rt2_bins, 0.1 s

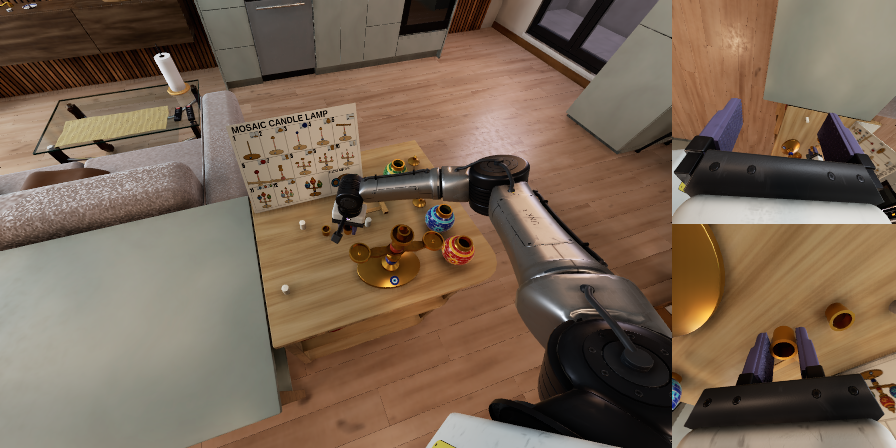R 510 -363 63, 0 0 -100, 80 60 0, 30. L 420 310 445, 0 0 -100, 93 -36 0, 94. Base. Camera 212 -46 756, 40 -36 -84, -66 -75 0

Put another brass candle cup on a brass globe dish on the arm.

0 121 132 141 128 128 140 254 128 128 128 128 128 128 0 128 128 128
